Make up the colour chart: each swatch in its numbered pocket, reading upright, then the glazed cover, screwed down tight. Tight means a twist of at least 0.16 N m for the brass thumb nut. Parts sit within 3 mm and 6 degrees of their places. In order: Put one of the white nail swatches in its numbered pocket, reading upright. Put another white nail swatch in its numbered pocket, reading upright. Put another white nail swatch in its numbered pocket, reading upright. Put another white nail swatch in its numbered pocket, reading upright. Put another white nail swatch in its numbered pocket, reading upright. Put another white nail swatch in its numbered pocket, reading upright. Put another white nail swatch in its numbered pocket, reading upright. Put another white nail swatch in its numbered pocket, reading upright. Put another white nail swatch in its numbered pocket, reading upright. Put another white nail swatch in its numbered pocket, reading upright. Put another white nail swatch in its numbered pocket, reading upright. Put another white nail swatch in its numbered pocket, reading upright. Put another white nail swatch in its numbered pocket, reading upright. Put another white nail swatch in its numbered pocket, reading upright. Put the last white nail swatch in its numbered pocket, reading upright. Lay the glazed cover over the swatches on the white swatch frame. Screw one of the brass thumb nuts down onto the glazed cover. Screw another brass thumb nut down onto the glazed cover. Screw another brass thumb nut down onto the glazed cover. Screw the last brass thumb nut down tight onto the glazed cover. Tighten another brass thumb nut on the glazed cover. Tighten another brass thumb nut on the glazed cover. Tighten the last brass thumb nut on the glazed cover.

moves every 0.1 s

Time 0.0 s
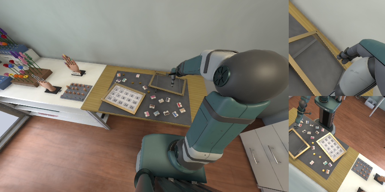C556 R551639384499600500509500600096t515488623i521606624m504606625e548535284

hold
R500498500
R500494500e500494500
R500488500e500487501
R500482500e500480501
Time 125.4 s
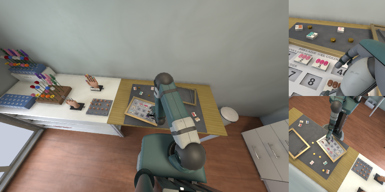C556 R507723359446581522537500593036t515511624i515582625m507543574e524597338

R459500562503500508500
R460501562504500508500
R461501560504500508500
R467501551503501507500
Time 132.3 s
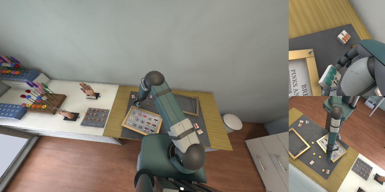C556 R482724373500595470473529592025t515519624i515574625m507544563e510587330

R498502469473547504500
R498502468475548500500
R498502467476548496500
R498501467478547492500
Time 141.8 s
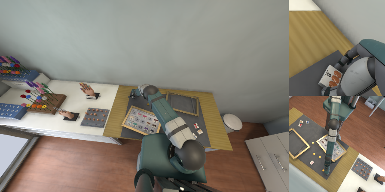C556 R464737410486599496474500597026t515519625i515576626m507543574e508618335

R500500499500499499500t500503499i500494499m500500499
R499500499502491494500t501508499i501492499m500500497
R498500499505482488500t501508499i501493499
R497499499508473483500t501509499i501493499m500500497
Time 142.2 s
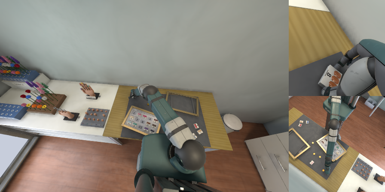C556 R464737410497600499458499591024t515520624i515574625m507544571e508618334

R496500498511468480500m500500497
R496500496515465479500t500508499i500492499m500500497
R497501495518466480500m500500497
R499502495522467481500
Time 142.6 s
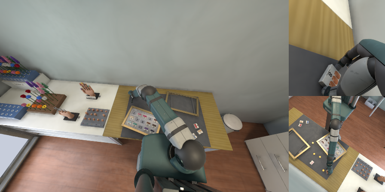C556 R464737410520594526421499561024t516520624i515575625m507544568e505617333

R499503494525470483500i501492499m500500497
R500503494524476486500
R501503496521482489500m500500497
R501502498513490494500
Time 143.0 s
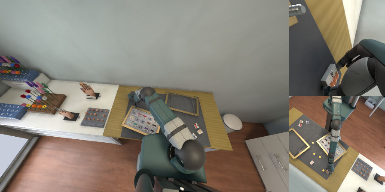C556 R464737409521576561406500533024t515520624i515575625m507544565e503618332

R501499499
R501490497m500501498
R503481492
R508474478498500501500
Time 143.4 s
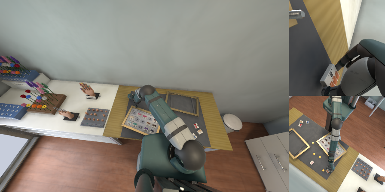C556 R465732407521575562405500532025t515520624i515575625m507545563e503614332

R514474461497501501500
R520482446496502502500
R525493436495502502500
R527499431494502502500
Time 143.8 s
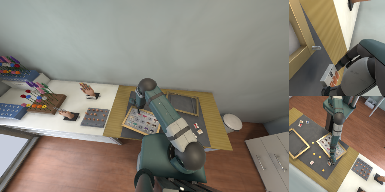C556 R472726388520579558406499533025t515520624i515575625m507545563e502598330

R527500431494502502500
R527500430494502502500
R527500430494501502500
R527500430494501502500
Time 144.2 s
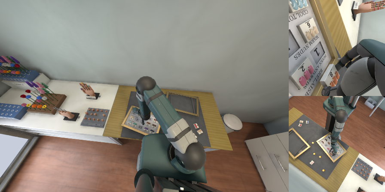C556 R483726359518584552406499535025t515520624i515575625m507545563e500592326

R526501432494500501500
R523506441494500501500
R518511454496500501500
R511515472497500501500
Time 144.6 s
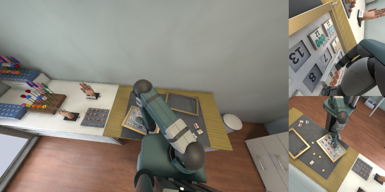C556 R493729334517588545406500535025t515520624i515575625m507545563e496596325

R505515487
R501510496
hold
hold
hold
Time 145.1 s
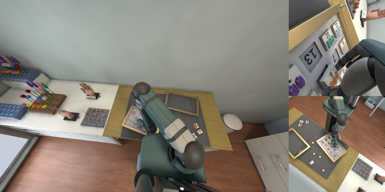C556 R494733332517588545406500535025t515520624i515575625m507545563e495601325

R500502500502498499500
R500504500503497499500
R500504500502497499500
R500503500
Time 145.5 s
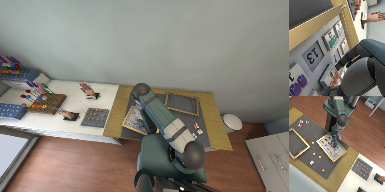C556 R494734332516587547405500532025t515520624i515575625m507545563e495603325

R500502500
R500502499
hold
hold
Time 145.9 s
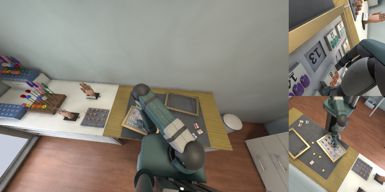C556 R493734332516587547405500532025t515520624i515575625m507545563e494604325

hold
R501496499502499500500
R502494497503497499500
R501497497
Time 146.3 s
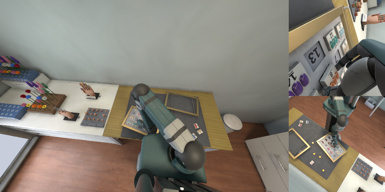C556 R494733331516585550405500530025t515520624i515575625m507545563e494604325

R500502499t499508499
R500504500
R500504499
hold
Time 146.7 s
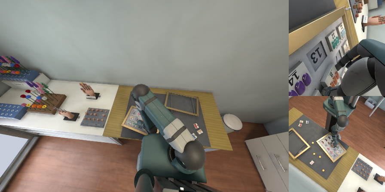C556 R494734331516585550404500530025t514520624i515575625m507545563e494605325

hold
hold
R500498503497503501500
R500497505495505502500
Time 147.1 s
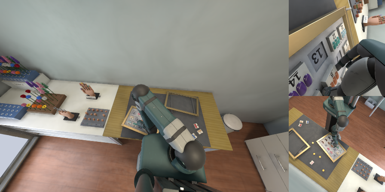C556 R494734331516586549405500531025t514520624i515575625m507545563e494605325

R500499504496504502500
hold
R500501500500500500500
R500500500500500500500
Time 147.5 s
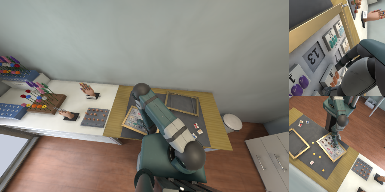C556 R493734332517588545406500534025t514520624i515575625m507545563e495603325

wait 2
Rt501504499i501496499
Rt501500500i500499500
Rt500498500i500502500
Rt500496500i500504500
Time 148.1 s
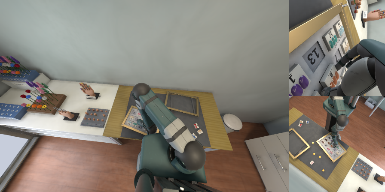C556 R494734332517588545406500534027t514518624i515576625m507545563e495603325

hold
Rt500497500i500502500m500500501
Rm500500502
Rt500497500
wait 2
R501499500t500497500
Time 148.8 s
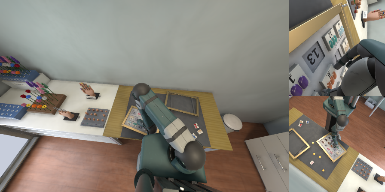C556 R493734332517588545406500534031t514516624i515579625m507545564e495603325

R501497500t500496500
R500494500
R500493500
R500494500t500499500m500499501
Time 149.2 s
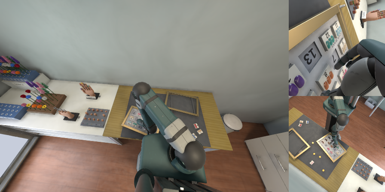C556 R494732332517588545406500534034t514513624i515579625m507545564e495601325

R500496500t501502500m500499505
Rm500499507
hold
Rm500500505
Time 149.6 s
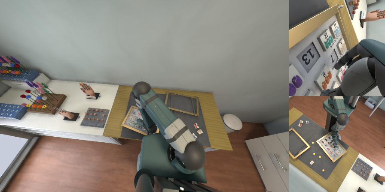C556 R493731332517588545406500534032t515515624i515579625m507543571e495600325

R501496500t500499500i500501500
R503487502500500499500
R510481508498500495500
R521481518496500489500
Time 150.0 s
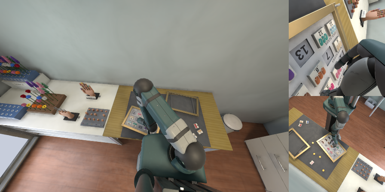C556 R495727333519587545406503535033t515514624i515580625m507543574e497594325

R535486528492500483500
R549493534489500479500
R560498535485499478500
R566500533482497479500
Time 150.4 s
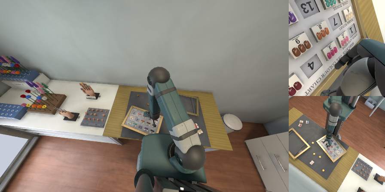C556 R517723346545584531412537530033t515514624i515580625m507543574e514580329

R570500529480497482500
R574500523479496486500
R577500516478496490500
R579500510476496494500
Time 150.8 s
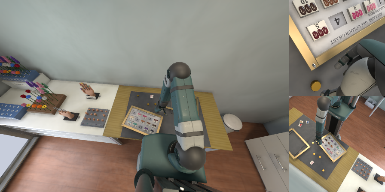C556 R546723354559580510419558510033t515514624i515580625m507543574e537577334

R580500504476496498500
R580500498476496502500
R580500491477496506500
R577500484478497510500
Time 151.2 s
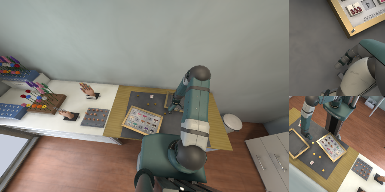C556 R579723352556582486417555486033t515514624i515580625m507543574e562582335

R576500478479498514500
R574500473481499517500
R571502467484499520500
R568504461487500523500
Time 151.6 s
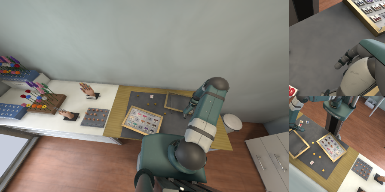C556 R609723339535587466407527474033t515514624i515580625m507543574e588594329

R560512460490502523500
R547522465494502520500
R529527476497502513500
R512523488498501506500
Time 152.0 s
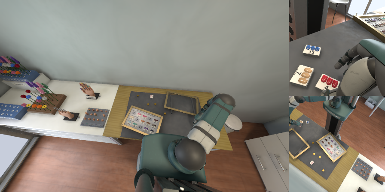C556 R626731326512590458403501475033t515514624i515580625m507543574e606615319

R502515497499500502500
R499507501
hold
R499501501
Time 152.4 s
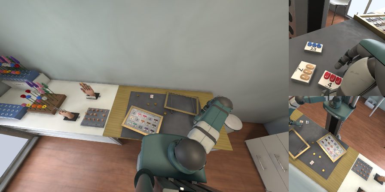C556 R626734326511590458403500475033t515514624i515580625m507543574e607621318

hold
hold
R499506499t501506500i500494500
R498511499499501500500t501502500i500497500
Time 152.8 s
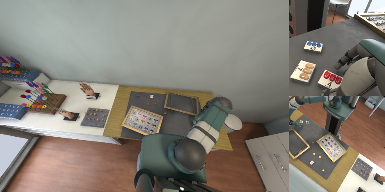C556 R626735326511590458403500475029t515516624i515577625m507543574e606621318

R498510499t501506500i501495500m500500499
Rt500504500i500496500m500500501
Rt500506500i500495500
Ri500495500
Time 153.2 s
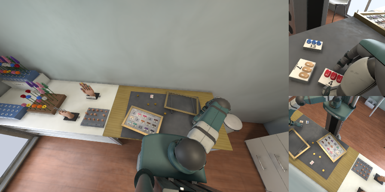C556 R626737326511589457403500476022t515521624i515572625m507543574e606624318

Rt500504500i500495500
R500500500499501500500t500504500
R500501501494505499500t500501500i500499500
R500501502488509498500t500504499i500495499m500500498
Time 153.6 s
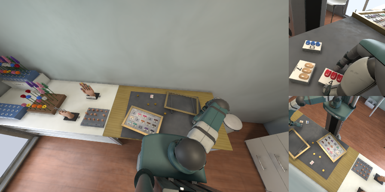C556 R626737326510587452402500480019t515523624i515570626m507543574e606626318

R501502504484511497500t500507498i501492498m500500497
R501502503484511498500m500500497
R500502501489507499500t501508499i501492498m500500497
R499500501m500500497
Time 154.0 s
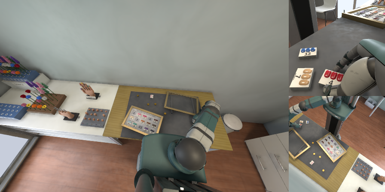C556 R626737326505576436400500492017t515524624i516568625m507543571e603643316

R498492502499501498500m500500497
R495482505500501496500m500500497
R485472514499503487500
R472467523498505479500m500500497
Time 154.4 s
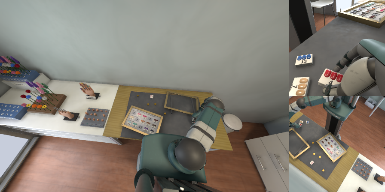C556 R621729330513574434401512495017t515524624i515568625m507543567e603630320

R456472532500510468500
R443483537503516462500t500508498m500500497
R435492537508522461500
R433497534514527464500
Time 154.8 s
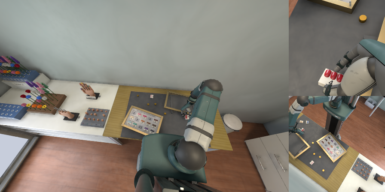C556 R598723345533567433421559519017t515524624i515568625m507544564e586601332

R433499527519530469500m500501498
R434499520523533475500
R434499514526535482500
R434498509528536489500
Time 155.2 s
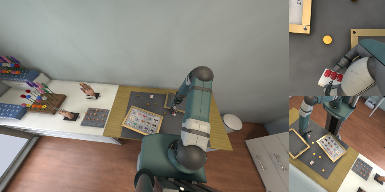C556 R569723353527578443463563568018t515524624i515568625m507544562e565583335

R433498502530536496500
R432498497531536503500
R431498490531535510500
R432499485530534518500
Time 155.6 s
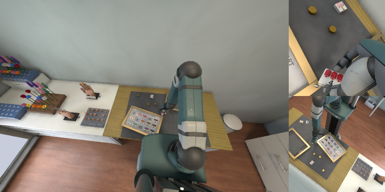C556 R541722351498596474502526596018t515524624i515568625m507545562e548576333

R434503478529531525500
R439507474527527530500
R449516474522520531500
R461525478516514527500
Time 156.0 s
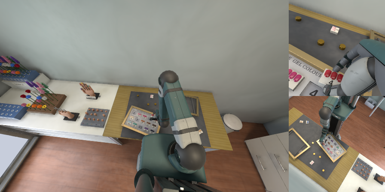C556 R520724344462592510529502596018t515524624i515568625m507544562e529593339

R476526485509508518500
R489521491504503509500
R496513497
R499506499501500501500
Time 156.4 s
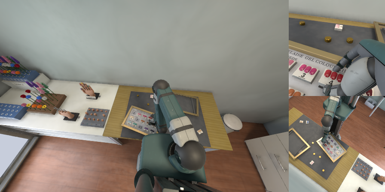C556 R513733340448583520535500594018t515524624i515568625m507545562e522612340

hold
hold
R501502500500501501500
R501503501
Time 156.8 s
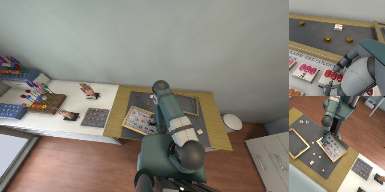C556 R513733340447582520536500593018t515524624i515568625m507544562e522613340

R501504501
R501504500
hold
hold
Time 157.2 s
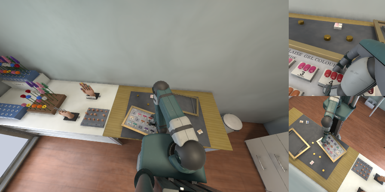C556 R513734340447582521536500593018t515524624i515568625m507544562e523614340

R500500500
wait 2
Rt500504499i500496499
Rt500501500i500499500
Rt500498500i500502500
Rt500497500i500503500
hold
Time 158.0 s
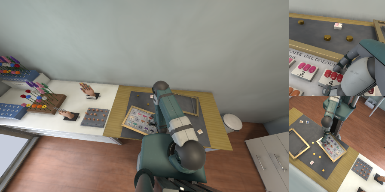C556 R513734340447582521536500593021t515522624i515570625m507544562e523614340

Rt500499500
Ri500501500m500499505
Ri500501500m500498507
R500499500i500501500m500498508
